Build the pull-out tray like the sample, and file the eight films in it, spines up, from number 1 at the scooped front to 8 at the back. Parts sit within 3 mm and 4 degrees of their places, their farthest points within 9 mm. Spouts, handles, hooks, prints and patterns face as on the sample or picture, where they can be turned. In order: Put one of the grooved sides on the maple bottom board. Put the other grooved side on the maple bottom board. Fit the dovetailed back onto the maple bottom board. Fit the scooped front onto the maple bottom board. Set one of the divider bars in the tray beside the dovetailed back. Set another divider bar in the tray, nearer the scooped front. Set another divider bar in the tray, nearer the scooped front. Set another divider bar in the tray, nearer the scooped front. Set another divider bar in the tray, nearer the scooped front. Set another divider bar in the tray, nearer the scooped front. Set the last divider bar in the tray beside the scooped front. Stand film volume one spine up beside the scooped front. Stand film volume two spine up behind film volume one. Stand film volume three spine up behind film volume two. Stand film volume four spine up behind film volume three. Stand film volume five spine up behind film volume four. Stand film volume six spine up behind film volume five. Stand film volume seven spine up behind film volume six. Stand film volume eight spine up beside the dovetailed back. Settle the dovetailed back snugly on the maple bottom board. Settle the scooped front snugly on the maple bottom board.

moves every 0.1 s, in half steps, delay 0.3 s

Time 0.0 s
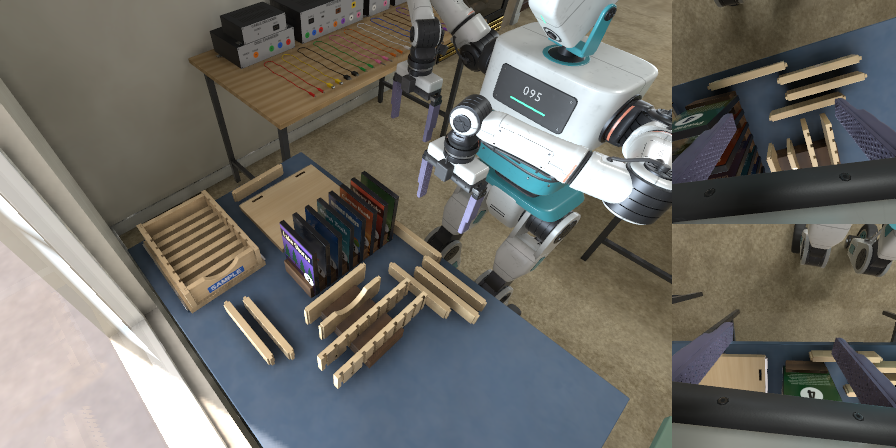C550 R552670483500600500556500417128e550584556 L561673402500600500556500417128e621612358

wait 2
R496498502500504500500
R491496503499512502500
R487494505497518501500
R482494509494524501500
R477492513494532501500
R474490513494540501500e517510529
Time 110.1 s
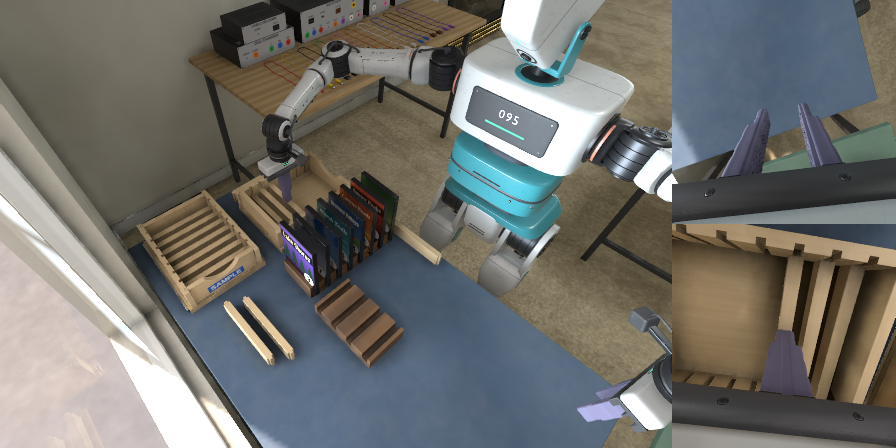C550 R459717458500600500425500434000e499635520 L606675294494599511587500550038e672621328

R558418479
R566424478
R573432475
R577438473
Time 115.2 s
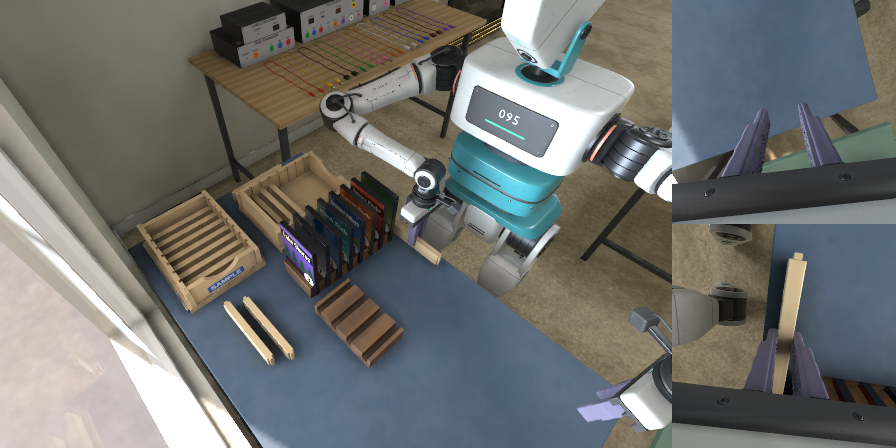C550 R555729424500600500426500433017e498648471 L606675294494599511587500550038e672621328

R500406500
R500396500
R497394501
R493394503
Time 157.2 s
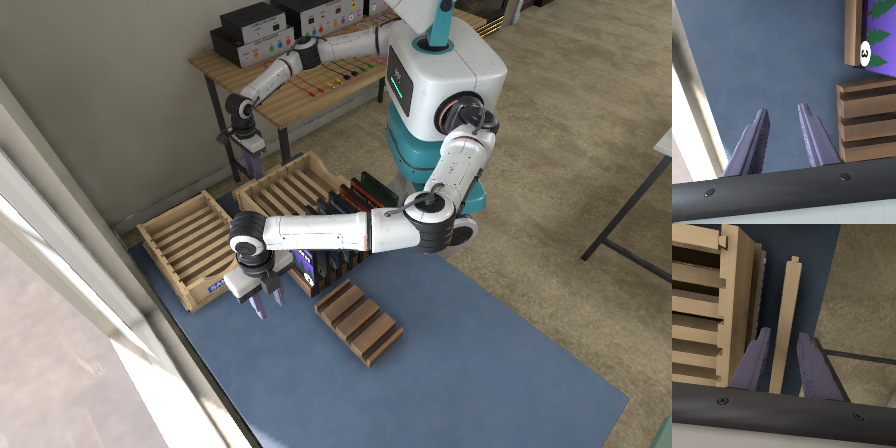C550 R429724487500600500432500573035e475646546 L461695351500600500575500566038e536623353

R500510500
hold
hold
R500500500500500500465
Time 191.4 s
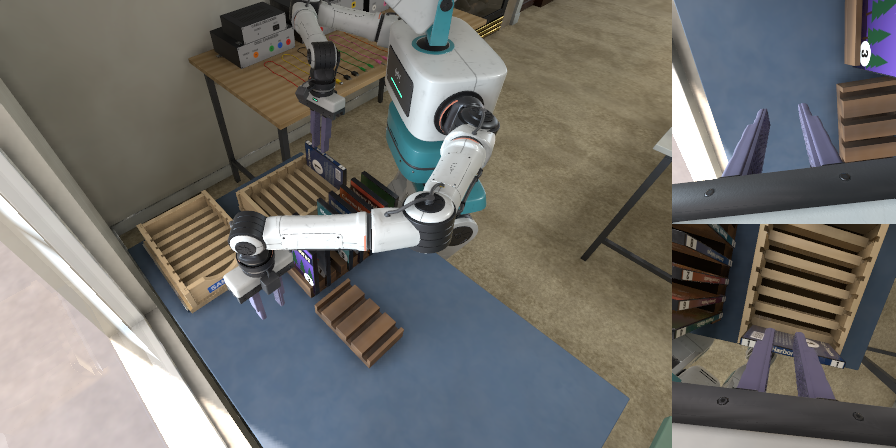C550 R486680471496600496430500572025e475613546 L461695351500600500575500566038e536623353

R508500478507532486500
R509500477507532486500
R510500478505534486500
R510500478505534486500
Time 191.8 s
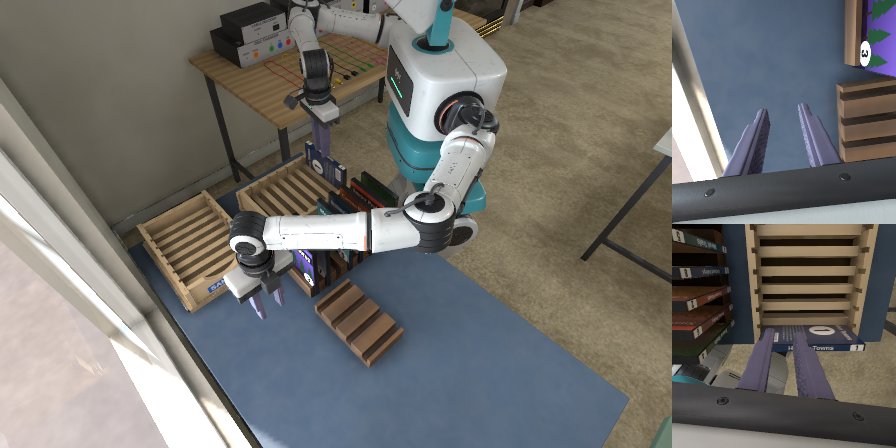C550 R488680466506600504451500587025e474614538 L461695351500600500575500566038e536623353

R510500478504532483500
R509500477504532483500
R509500477501534484500
R509498477500534486500
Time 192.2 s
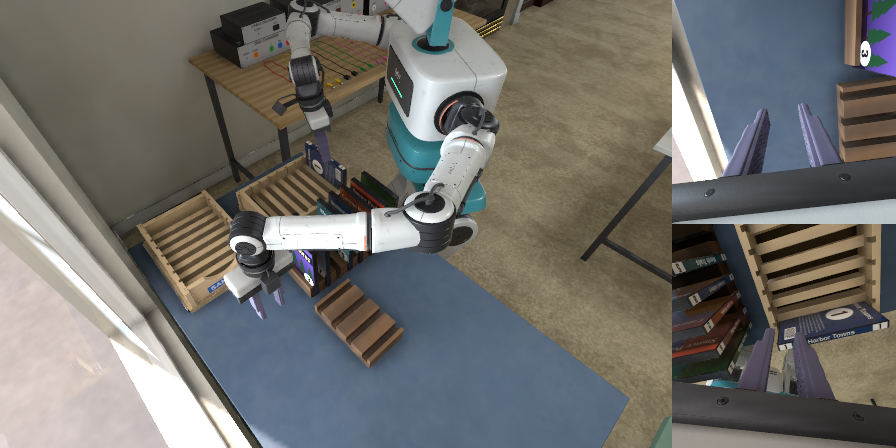C550 R490679461519598505475500597025e474615533 L461695351500600500575500566038e536623353

R509498480499532484500
R508498478499532484500
R506498480497534483500
R505498482497534483500
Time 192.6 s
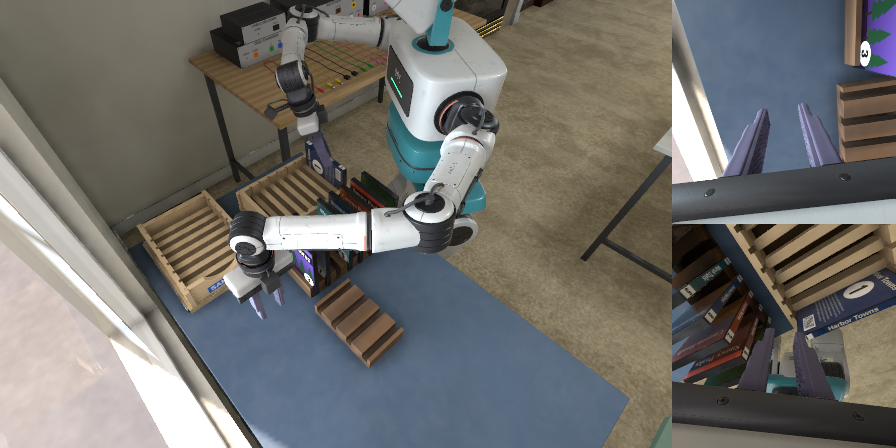C550 R492679456532595500501500600025e474618532 L461695351500600500575500566038e536623353

R507498483497532483500
R507498483494532484500
R503498485493534485500
R503496485493534485500
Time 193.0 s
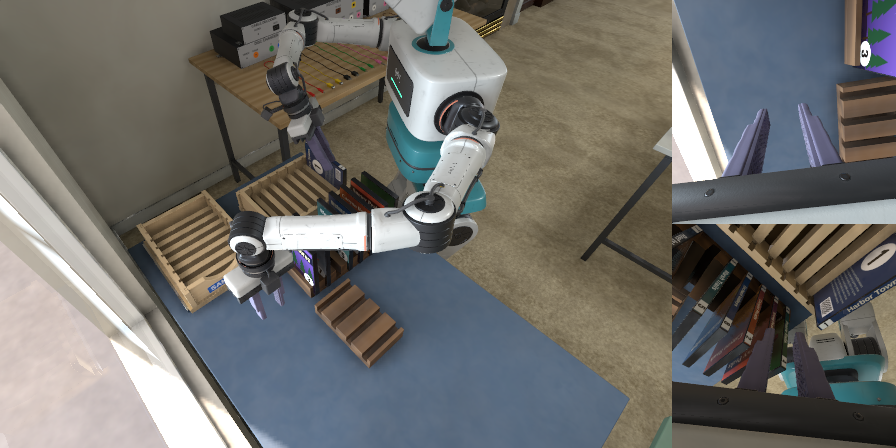C550 R494679452542590489527500596025e473622535 L461695351500600500575500566038e536623353

R502496487491532484500
R501498488490532486500
R500498490491534489500
R501498491491532489500
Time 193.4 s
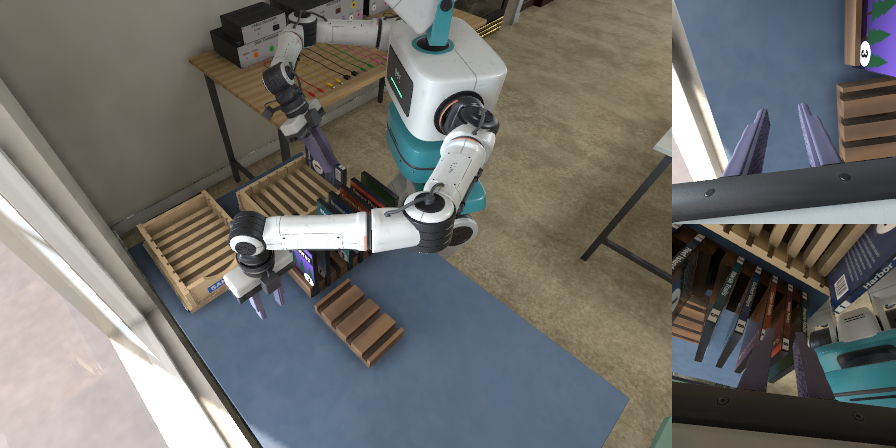C550 R495678448547584473550500586025e473625543 L461695351500600500575500566038e536623353

R500502493491526489500
R499506494491522492500
R498514496495514494500
R499520497497506498500
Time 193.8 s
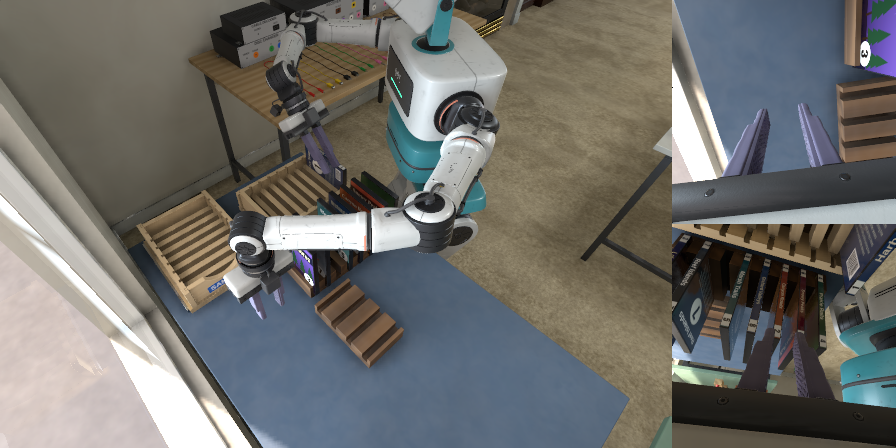C550 R495678446546577455570500571025e474629552 L461695351500600500575500566038e536623353

R501514498
hold
R500500500
hold
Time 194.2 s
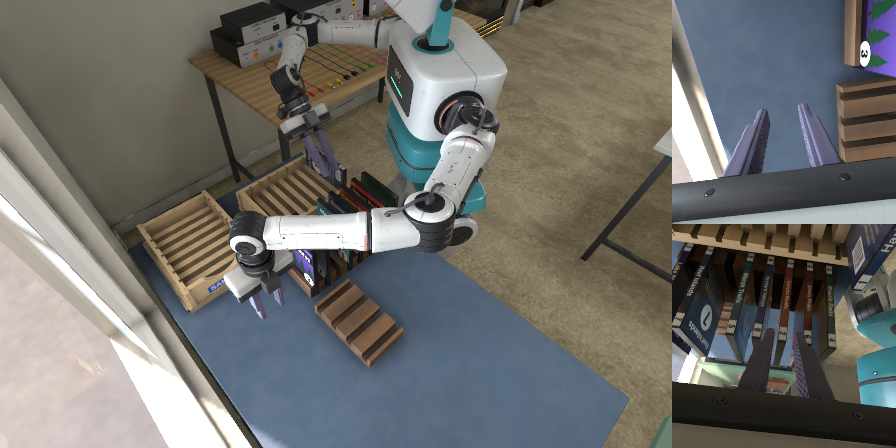C550 R495681445544573448576500565025e474632555 L461695351500600500575500566038e536623353

R500502500
R503508495500502500500
R509518487
R518532478502500501500
R523544470
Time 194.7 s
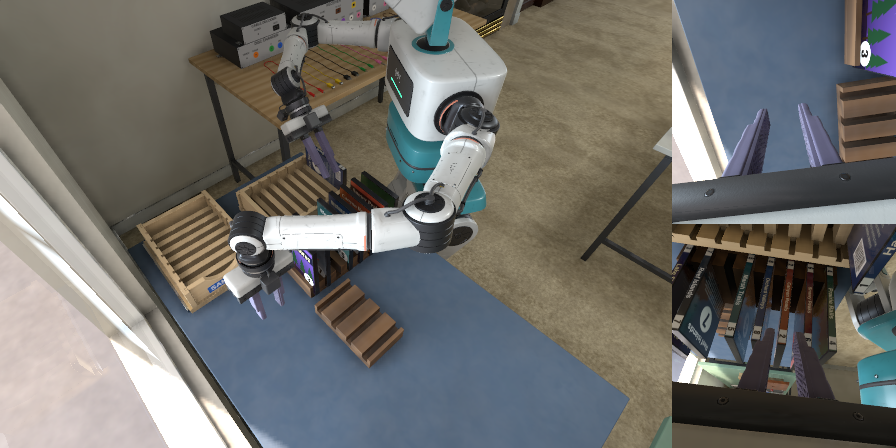C550 R495682445544573448577500564025e474632555 L461695351500600500575500566038e536623353

R528546466
R527546468
R526544469
R525542471
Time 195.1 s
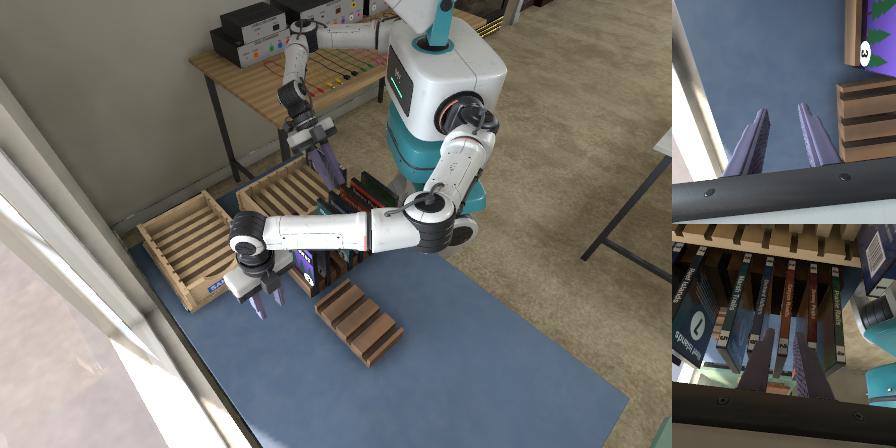C550 R500691439544574449576500564025e473635549 L461695351500600500575500566038e536623353

R524540473
R520536475
R516528480
R512520486
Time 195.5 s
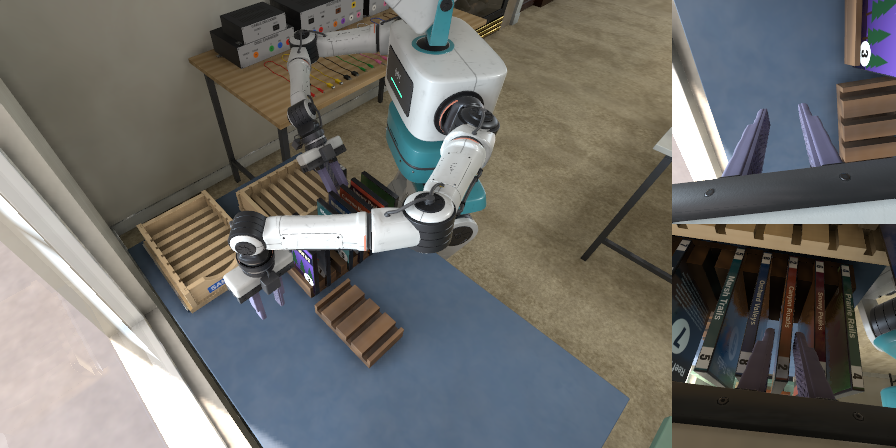C550 R505700432544574449576500564025e473640541 L461695351500600500575500566038e536623353

R506510495
hold
R500500500
R498500499500500500485
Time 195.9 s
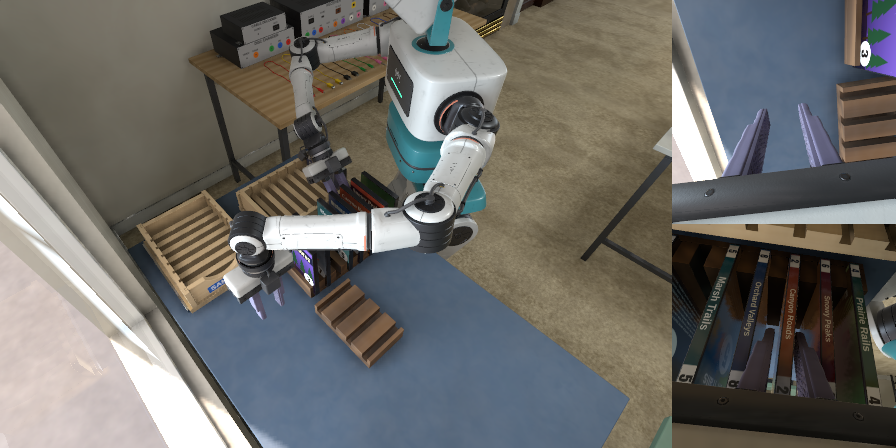C550 R508705429543574448577500564025e474642538 L461695351500600500575500566038e536623353

hold
hold
hold
hold
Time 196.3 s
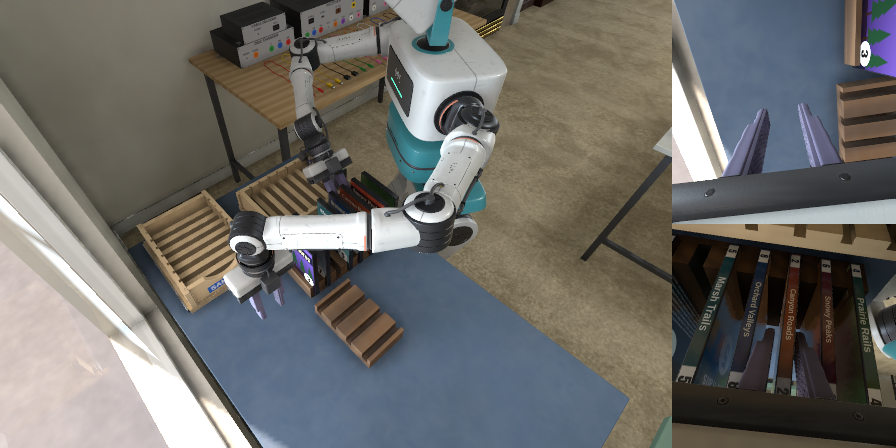C550 R508705429543574448577500564025e474642538 L461695351500600500575500566038e536623353

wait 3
R500488500
R500472500
R500448500
R500424500
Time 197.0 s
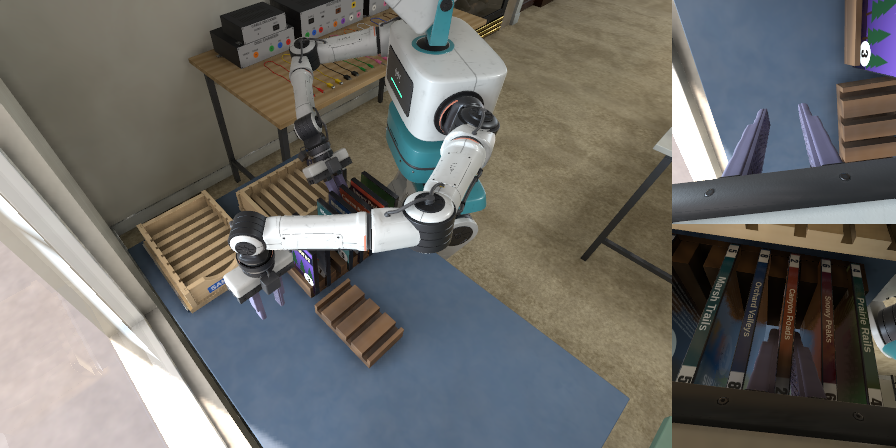C550 R508705429543574449577500564014e474642538 L461695351500600500575500566038e536623353

R500406500
R500396500
R502392501500498500500
R501390503502492501500
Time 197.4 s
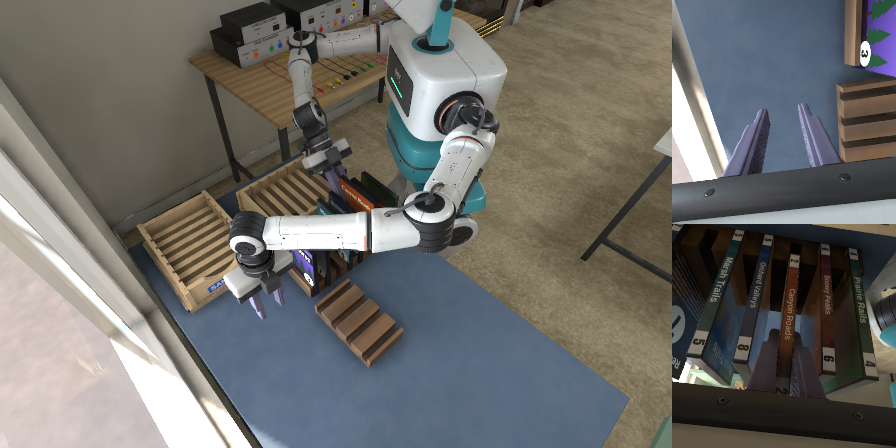C550 R508691429543574448577500564014e473633538 L461695351500600500575500566038e536623353

R499392504505484503500
R498396506507478507500
R498404511509472508500
R495416514509468511500
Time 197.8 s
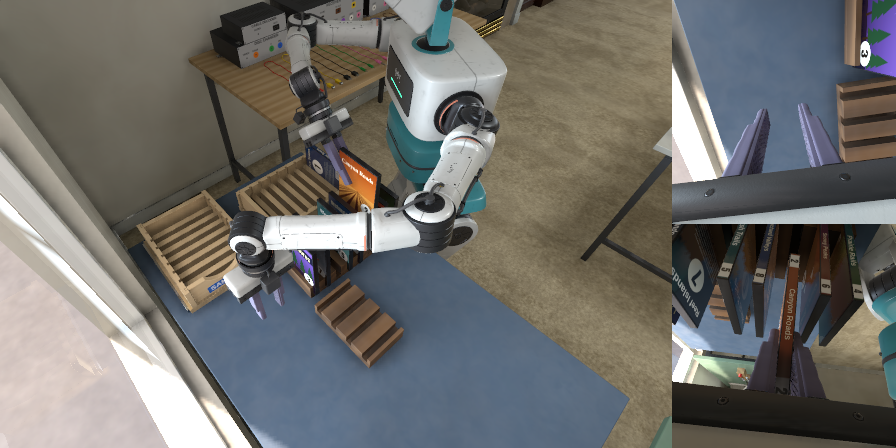C550 R508667430544575451574500567014e473620536 L461695351500600500575500566038e536623353

R493440517508466513500
R491466520508466513500
R487488523508466513500
R483498525507468515500
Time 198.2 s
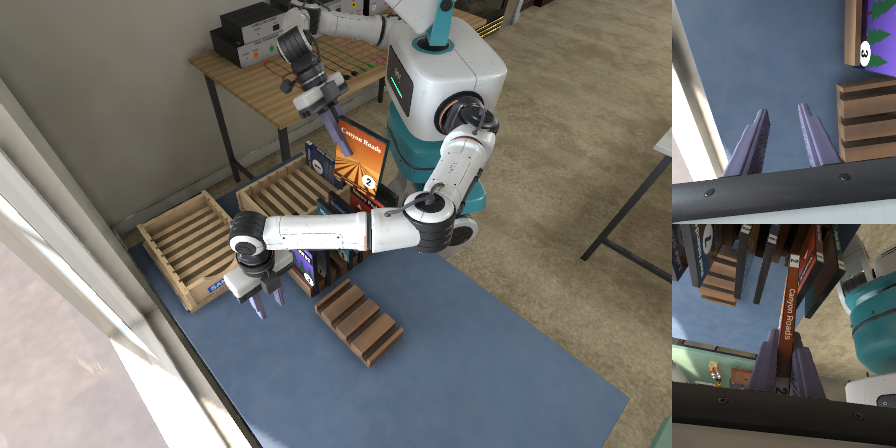C550 R507647432547582467557500582014e477609526 L461695351500600500575500566038e536623353

R480502530506468516500
R478502531503466517500
R477504533503466517500
R477504533503466517500
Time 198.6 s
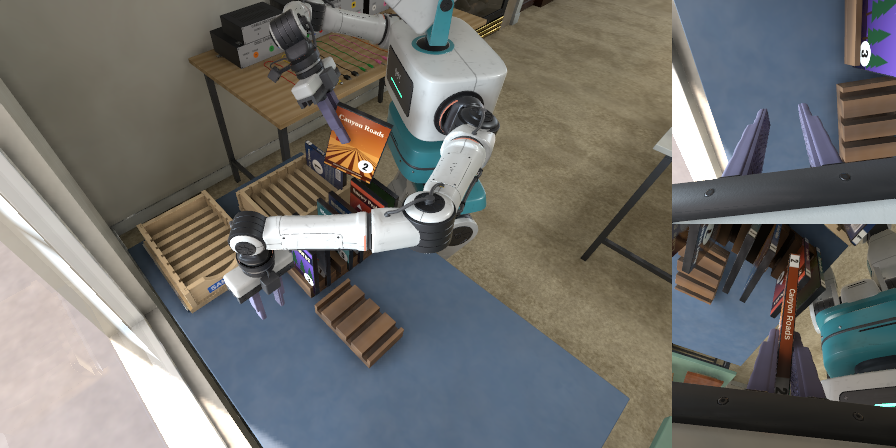C550 R504644438545588484534500594014e479605520 L461695351500600500575500566038e536623353

R476502535501466516500
R476500535501466516500e507478507
R475500533500468517500e509470516
R476502535499468516500e509466523
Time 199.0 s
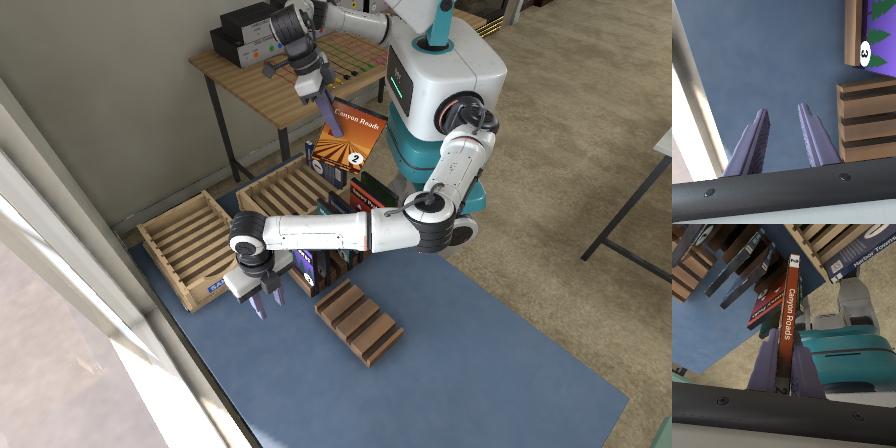C550 R499645445535593497507500600014e480603519 L461695351500600500575500566038e536623353

R476502535497466515500e507468525
R476500532497466515500e504480527
R476500532497466515500
R477500533494466515500e501486537
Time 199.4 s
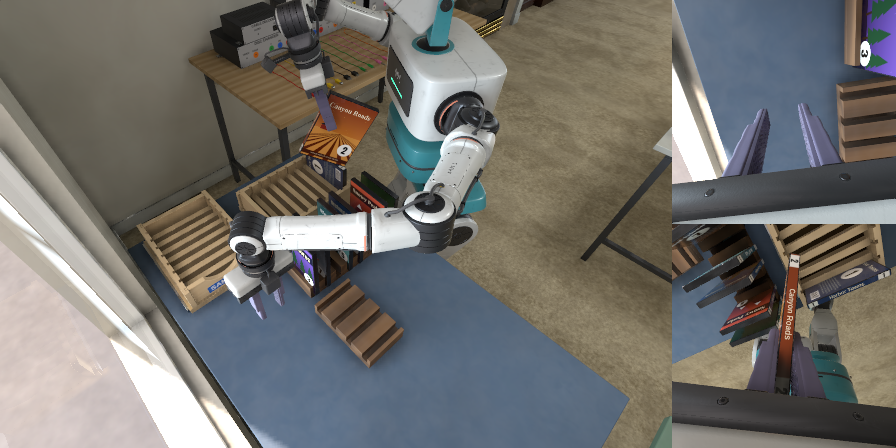C550 R494645453523597504482500598014e482596524 L461695351500600500575500566038e536623353

R477498533493466514500e507478543
R478498531493468514500e502486543
R477500530491468513500e495500545
R477500530492466512500
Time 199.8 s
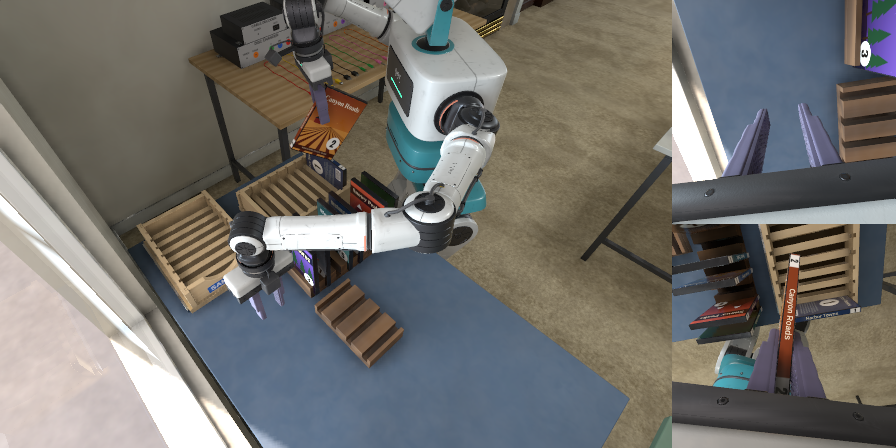C550 R488645460510599505456500590014e483592532 L461695351500600500575500566038e536623353

R480500530490466510500
R481500528489466512500
R480500530489466512500
R481498528489466509500
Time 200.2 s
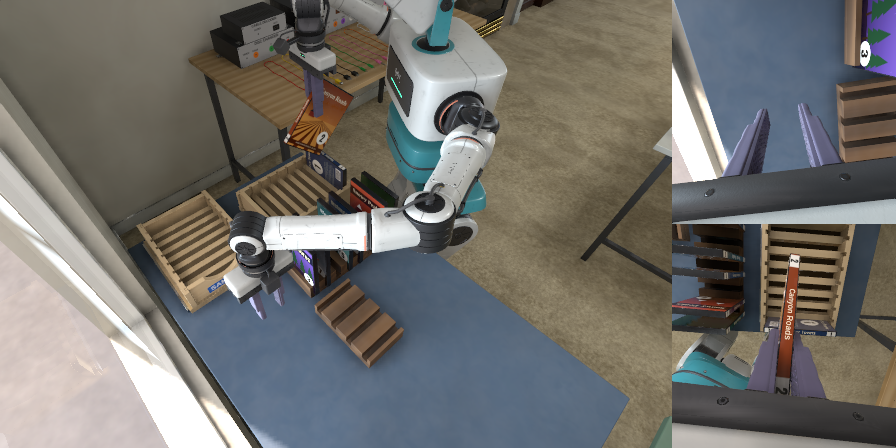C550 R483645467499600499434500576014e482593543 L461695351500600500575500566038e536623353

R483498525487468508500
R484498523487468508500
R486498520487466505500
R489498519485466504500
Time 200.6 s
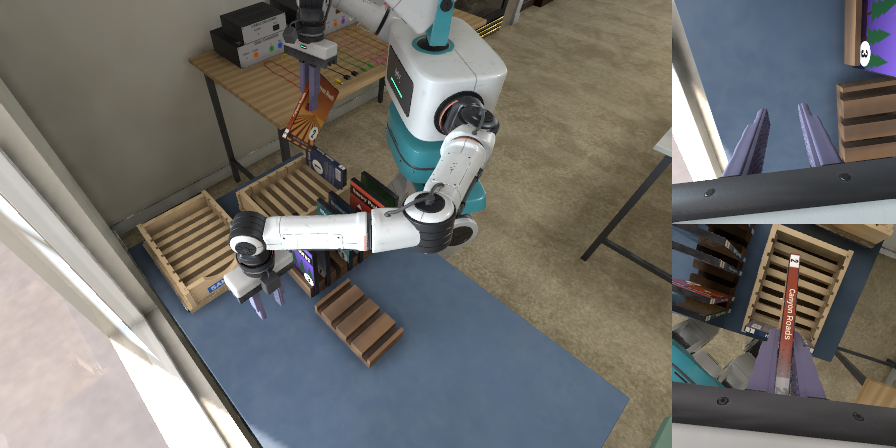C550 R479645473492599489417500556014e481598555 L461695351500600500575500566038e536623353

R491500516485466504500
R495500511485466504500
R497498508485466504500
R500498507483468503500
